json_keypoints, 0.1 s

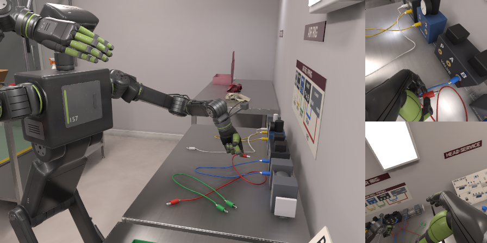R 334 -136 481, 21 80 -56, 98 -18 10, 96, tips 15 -12 123, 21 106 124, 4 106 125, -13 107 122, -28 104 102. L 555 370 53, 53 -32 -78, 15 -88 46, 2, tips 17 -34 107, 18 -57 108, 7 -45 62, -10 -43 55, -22 -42 51. Base. Camera 941 -680 520, -51 81 -28, 85 53 0
{"right": {"points": [309.2, -232.8, 547.9, 277.8, -125.7, 475.0, 391.2, -147.1, 487.0], "thumb": [15.0, -12.0, 123.1], "index": [21.1, 105.6, 124.2], "middle": [4.0, 106.3, 125.3], "ring": [-12.5, 106.7, 121.6], "little": [-28.1, 104.4, 102.2]}, "left": {"points": [491.3, 408.3, 147.2, 557.0, 360.7, 58.2, 553.7, 379.8, 48.2], "thumb": [17.4, -34.1, 106.5], "index": [18.4, -56.7, 108.2], "middle": [6.6, -45.1, 62.2], "ring": [-9.9, -43.0, 55.2], "little": [-21.9, -42.0, 50.5]}, "base": [0.0, 0.0, 0.000]}

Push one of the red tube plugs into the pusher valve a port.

{"right": {"points": [309.3, -232.9, 547.7, 277.9, -125.8, 474.9, 391.3, -147.2, 486.9]}, "left": {"points": [499.9, 438.3, 139.9, 571.7, 399.0, 51.6, 566.4, 415.8, 42.1], "thumb": [18.4, -45.4, 100.6], "index": [19.9, -45.7, 102.2], "middle": [6.6, -44.3, 62.8], "ring": [-9.9, -42.6, 55.4], "little": [-21.2, -41.2, 51.0]}, "base": [0.2, 0.0, -0.001]}
